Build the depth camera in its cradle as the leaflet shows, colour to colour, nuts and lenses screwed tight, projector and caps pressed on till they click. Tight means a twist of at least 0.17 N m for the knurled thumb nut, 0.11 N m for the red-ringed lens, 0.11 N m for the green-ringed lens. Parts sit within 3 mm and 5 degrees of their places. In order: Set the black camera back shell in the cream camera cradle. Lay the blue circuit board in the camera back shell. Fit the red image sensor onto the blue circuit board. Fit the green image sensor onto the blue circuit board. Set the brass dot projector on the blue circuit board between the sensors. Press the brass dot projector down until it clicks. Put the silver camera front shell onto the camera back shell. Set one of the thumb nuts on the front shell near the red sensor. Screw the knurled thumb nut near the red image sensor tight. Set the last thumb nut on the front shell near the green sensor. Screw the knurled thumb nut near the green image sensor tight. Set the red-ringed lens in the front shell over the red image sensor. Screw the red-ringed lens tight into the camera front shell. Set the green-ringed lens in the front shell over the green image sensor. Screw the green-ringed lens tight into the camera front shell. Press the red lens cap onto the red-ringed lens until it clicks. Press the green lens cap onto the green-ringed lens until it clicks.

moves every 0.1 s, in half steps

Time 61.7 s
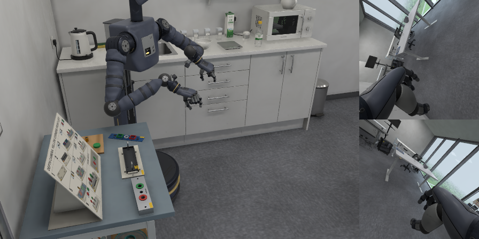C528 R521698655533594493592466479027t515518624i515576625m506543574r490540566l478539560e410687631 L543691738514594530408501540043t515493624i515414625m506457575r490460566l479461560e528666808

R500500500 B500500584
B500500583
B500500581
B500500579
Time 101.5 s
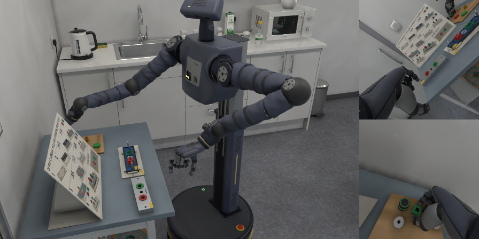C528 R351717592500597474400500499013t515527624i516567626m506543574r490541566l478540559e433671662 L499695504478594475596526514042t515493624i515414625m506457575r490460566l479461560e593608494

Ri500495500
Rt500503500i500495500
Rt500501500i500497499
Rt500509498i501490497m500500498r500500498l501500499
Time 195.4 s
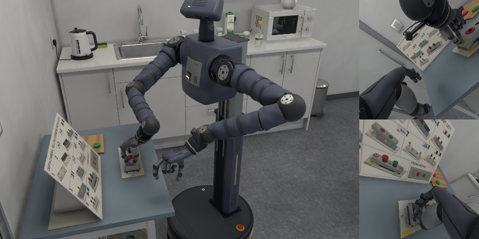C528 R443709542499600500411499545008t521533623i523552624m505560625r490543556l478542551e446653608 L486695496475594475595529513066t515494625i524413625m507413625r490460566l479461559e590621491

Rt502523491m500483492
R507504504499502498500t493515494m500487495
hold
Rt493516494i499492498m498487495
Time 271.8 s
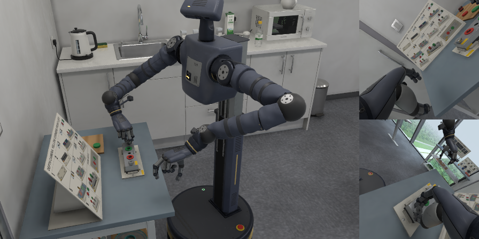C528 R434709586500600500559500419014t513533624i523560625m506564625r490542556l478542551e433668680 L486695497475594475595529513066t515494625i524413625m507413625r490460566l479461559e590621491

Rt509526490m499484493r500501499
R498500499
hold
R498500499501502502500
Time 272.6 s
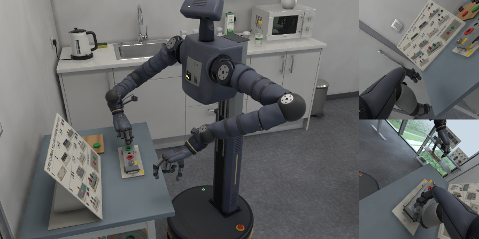C528 R434709586500600500544500410014t513533624i523559624m507564626r490543556l478542551e434669683 L486695497475594475595529513066t515494625i524413625m507413625r490460566l479461559e590621491

R498500501500532500500
Rt510526489i499492497m499483492
hold
hold
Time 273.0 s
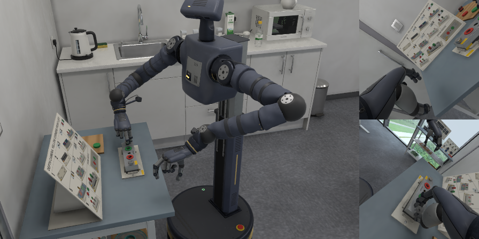C528 R434709586500600500531500405013t513533624i524559624m508565626r490543556l478542551e436670685 L486695497475594475595529513066t515494625i524413625m507413625r490460566l479461559e590621491

Rt505513496i499496499m498491497
R498500499500498500500t499500500i499500500m499500500
Rt499498500i499502500m500501500
R496500499502494499500t500498500i500503500m500502500
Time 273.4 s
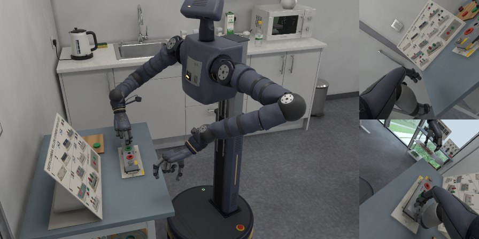C528 R434709586500600500532500405017t512531624i524560625m507567626r490543556l478542551e436669685 L486695497475593475595529513066t515494625i524413625m507413625r490460566l479461559e590621491

R495500497502486499500t501497500i500503500m500503500
R497500497500472500500t501494500i500505500m500504500r500499502l500499501
R499500498500450500500t502495500i499505500m499502499r500497503l501497503
R498500501500430500500i499505500m499499499r500498506l500499504
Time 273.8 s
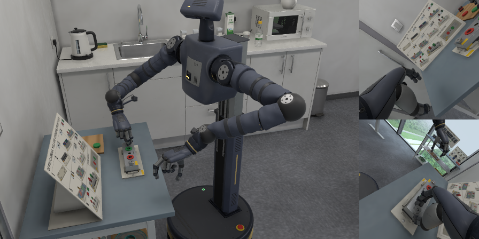C528 R433709585500600500551500414027t513526624i524566625m507570626r490541558l478540552e433668681 L486695497475594475595529513066t515494625i524413625m507413625r490460566l479461559e590621491

R500500500500420500500i500502500r500499504l500499503
R501500498500416500500t501500500l500501504
R501498498502416499500r500500502l501499504
R500498500502420499500r500500502l501499504
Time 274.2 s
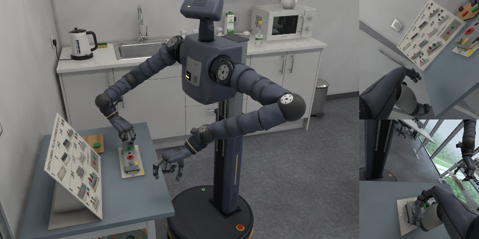C528 R433709585500600500591500459028t515526624i524568625m506568625r490540562l478540557e428665667 L486695497475594475595529513066t515494625i524413625m507413625r490460566l479461559e590621491

R500500500500430500500r500500502
R500500500500442500500r500500502
R500498500500466500500r500500502
Rr500500502
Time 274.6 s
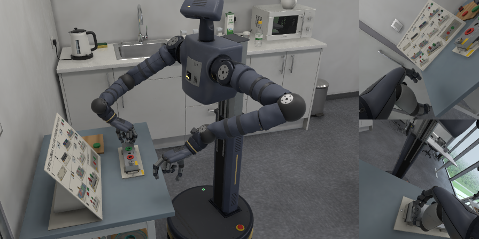C528 R433709585500600500600500499028t515526624i524568625m506568625r490540565l479539559e427662657 L486695496475594475595529513066t515494625i524413625m507413625r490460566l479461559e590621491

hold
hold
Rt500504500i500497500m500495500
R500502500500502500500
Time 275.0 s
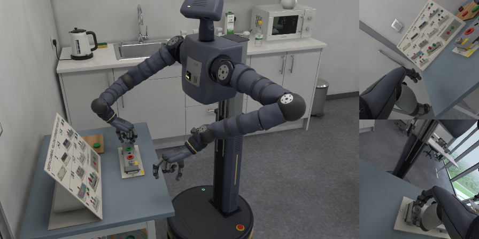C528 R433709585500600500600500500026t515526624i524568625m506567625r490540566l479539560e427662656 L486695497475594475595529513066t515494625i524413625m507413625r490460566l479461559e590621491

R500502500500504500500t500504500i500497500
R500502500500506500500t500504500i500497500m500495500
R500500500500508500500i500497500m500501500
R500500500500516500500t500499500i500496500m500501500
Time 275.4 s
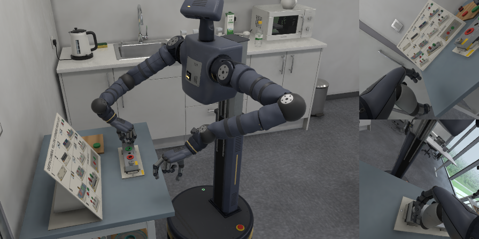C528 R433709585500600500600500496019t515530624i524564625m506564626r490540566l479539560e427662657 L486695497475594475595529513066t515494625i524413625m507413625r490460566l479461559e590621491

R500502500500536500500t500504499i500499500m500497499
R501502502500554500500t502514496i499495498m500491497r500500498l500501498
R499500502500558500500t502517495i499495498m500491497r500500497l501500497
R501500502500556500500t503518494i499493497m499490496l501500497
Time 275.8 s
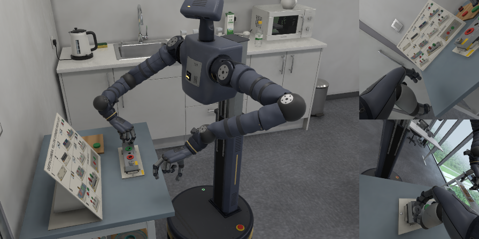C528 R433709585500600501593500463016t513532624i524563625m507563625r490540564l479539558e428664666 L486695497475594475595529513066t515494625i524413625m507413625r490460566l479461559e590621491

R500498500500552500500t504518494i498492498r500500497l501501497e516516545
R500498500498544501500t506520493i498491497m499488495r500500497l501500497
R499498498498528501500t508522492i497490497m500487495l500500498
R499498498t510525490i497489496m500486494r500500497l500500498
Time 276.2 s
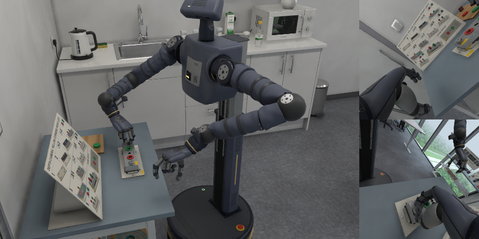C528 R433709585500600500578500437014t510534623i524562625m506563625r490540561l479540555e431667674 L486695497475594475595529513066t515494625i524413625m507413625r490460566l479461559e590621491

Rt511525490l500500498
Rt511525490i498488496r500501497l500501498
R500498500500502500500l500501498
R500498500500510500500
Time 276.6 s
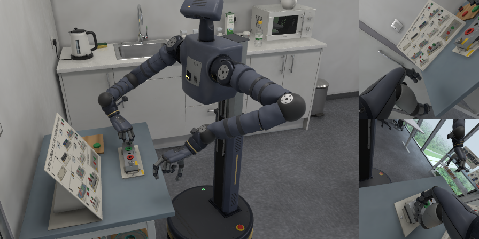C528 R433709585500600500576500435014t511534623i524563625m507562625r490541558l479540552e431667674 L486695497475594475595529513066t515494625i524413625m507413625r490460566l479461559e590621491

R501500502500520500500t511525490r500501499l500501499
R501500502500536500500
R501498502500546500500
R501498502500534500500t513524490r499501499
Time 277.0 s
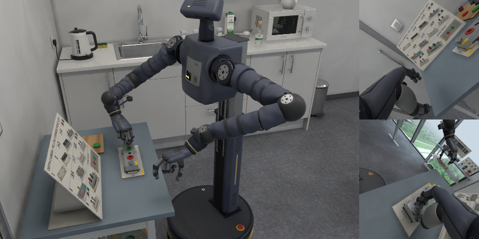C528 R433709585500600500559500420013t510534623i524562625m507562625r490542557l478541551e432668679 L486695496475594475595529513066t515494625i524413625m507413625r490460566l479461559e590621491

hold
Rt514524490i497486495m499490495r499501499
hold
R502500501500502500500
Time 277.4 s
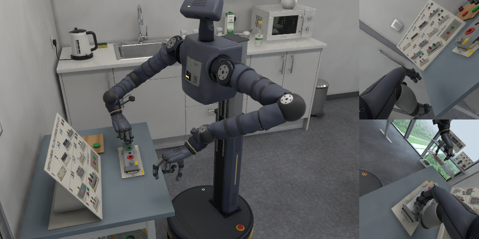C528 R433709585500600500555500416011t511535623i525563625m506559624r489542556l478541551e433668680 L485695496475594475595529513066t515494625i524413625m507413625r490460566l479461559e590621491

R502500501500508500500
R502500501500518500500t515524489r500501500
R502500501500536500500
R502500501500546500500
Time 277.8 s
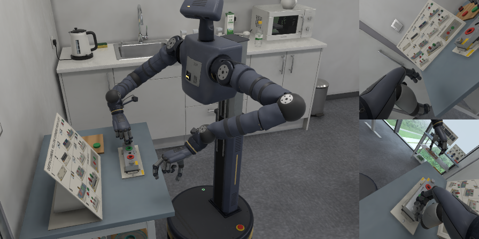C528 R433709585501600500539500408010t511535623i525563625m506558623r490543556l478541551e434669683 L485695497475594475595529513066t515494625i524413625m507413625r490460566l479461559e590621491

R502500501500532500500t516524490i496484494m499493497
R502500499500514500500
R502500499
Rt518524490m500494498
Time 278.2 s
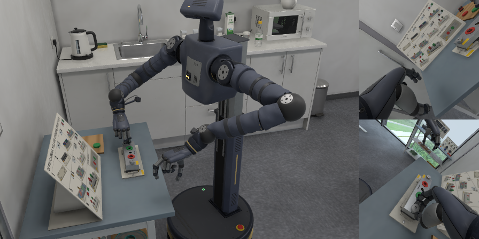C528 R433709585500600500529500404007t515537623i524564625m505552621r490543556l478541551e435669685 L485695497475594475595529513066t515494625i524413625m507413625r490460566l479461559e590621491

Rt514521491m500496498
Rt510517493i497486495m500499499
Rt504507498i499494498
R506504500500500500500t499499500i501500500m500502501
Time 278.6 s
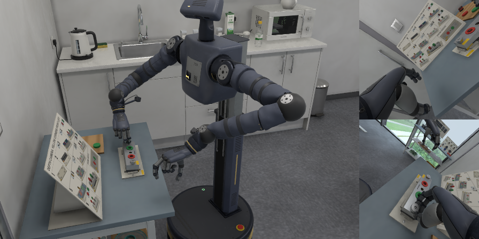C528 R433709585500600500529500404007t515536623i523565625m505550620r490543556l478541551e435669685 L485695497475594475595529513066t515494625i524413625m507413625r490460566l479461559e590621491

Rt500498500i501501500m500504501
Rt501497500i500503500m500505501
Rt502497500i500504500m500505501
Rt503493501i500505500m500511503r500498503l500500502
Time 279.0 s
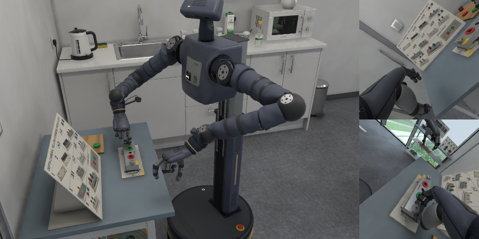C528 R433709585500600500529500404016t513532623i524569625m505556621r490543556l478541551e435669685 L486695497475594475595529513066t515494625i524413625m507413625r490460566l479461559e590621491

Rt503492501i500504500m501514504r500499503l500499503
Rt502493501i499500500m501514504r500498507l501498506
Rt500497501i500497500m501507502
Rt499500500i500497500m500501500r500500504l500500503
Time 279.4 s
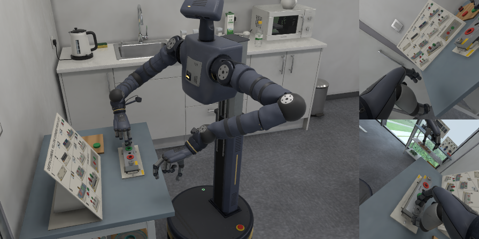C528 R433709585500600500529500404031t515524624i524569625m506570625r490541563l479539557e436669685 L486695497475594475595529513066t515494625i524413625m507413625r490460566l479461559e590621491

Rm500498500r500500502l500500502
Rm500498500r500500502l500500502
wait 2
Rr500499501
R500500500500498500500
R500500500500496500500
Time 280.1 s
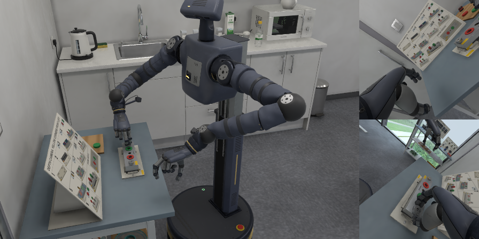C528 R433709585500600500530500405028t515526624i524568625m506568625r490540566l478539559e436669685 L486695497475594475595529513066t515494625i524413625m507413625r490460566l479461559e590621491

R501498502500492500500
R501498502500474500500
R500500500500452500500
R499500498502426499500
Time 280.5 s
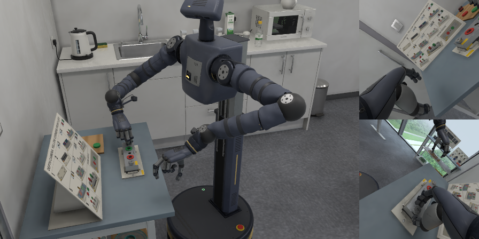C528 R433709585500600500553500415028t515526624i524568625m506568625r490540566l478539559e434668682 L486695497475593475595529513066t515494625i524413625m507413625r490460566l479461559e590621491

R499500498502408499500
R499500498500400500500
R499500498500398500500
R500498500500398500500
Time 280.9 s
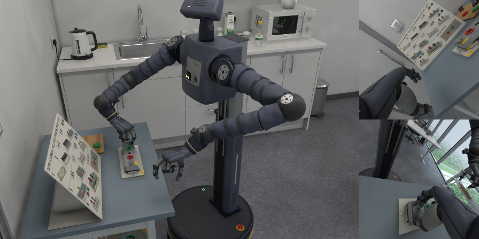C528 R433709585500600500596500474028t515526624i524568625m506568625r490540566l478539559e428664666 L486695497475594475595529513066t515494625i524413625m507413625r490460566l479461559e590621491

R502498499500398500500
R501500498500398500500e478448415
R501500498502398501500e471418417
R499498498502400501500e474404420
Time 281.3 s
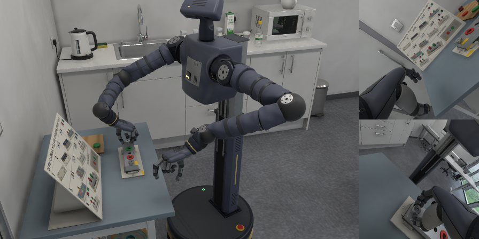C528 R433709585499600500588500547028t515526624i524568625m506568625r490540566l478539559e423653648 L486695497475594475595529513066t515494625i524413625m507413625r490460566l479461559e590621491

R500500500500404500500e484408425
R498500501500418500500e494424437
R501500502502438499500
R501500502502466499500
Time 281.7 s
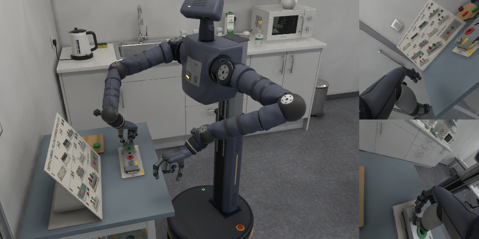C528 R433709585500600500551500586028t515526624i524568625m506568625r490540566l478539559e422638635 L486695496475594475595529513066t515494625i524413625m507413625r490460566l479461559e590621491

hold
R500500500
hold
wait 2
Rt500504500i500496500m500495500
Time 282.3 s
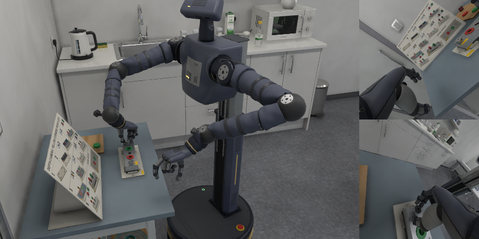C528 R433709585500600501550500587028t515526624i524568625m506568625r490540566l478539559e422638634 L486695497475594475595529513066t515494625i524413625m507413625r490460566l479461559e590621491

R500500500498502501500
R501500502498504501500i500495500m500495500
R499500502500506500500t500503500i499500500m500500499
R500500500500508500500t500503501i500501500m500501500
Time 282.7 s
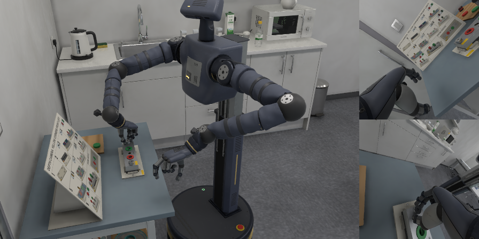C528 R433709585500600500552500585020t515530624i524564625m506564625r490540566l478539559e422638635 L486695497475594475595529513066t515494625i524413625m507413625r490460566l479461559e590621491

R499500498500514500500t500503500
R500500500499534498500t500504500e494500516
R499500502499554498500t500502500i500499500m500499500
R499500502500560500500t501511497i499494499m500494498r500500499l501500499
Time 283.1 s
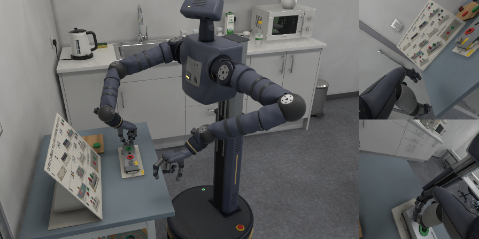C528 R433709585500600500571500570019t514532625i524566625m506565626r490540566l478539559e421638638 L486695496475594475595529513066t515494625i524413625m507413625r490460566l479461559e590621491

R499500502500556500500t503522492i498489497m500490496r500500497l501500497
R499500502500550500500t505528488i498486495m499487494
R501500502500546500500r500500497
R501498502500528500500i498487496m499486494r500500497l501500498
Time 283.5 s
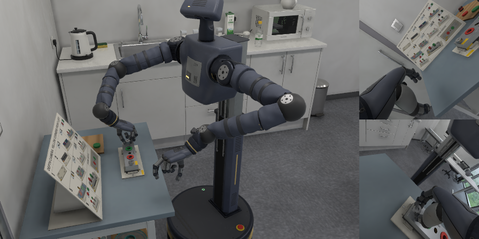C528 R433709585500600500592500539013t510535623i524563625m505563625r490540563l479539556e419640646 L486695497475594475595529513066t515494625i524413625m507413625r490460566l479461559e590621491

Rt510526490l501501498
Ri497487496r500500497l500501498
Rt512526490r500501497l500500498
R500498500498504501500
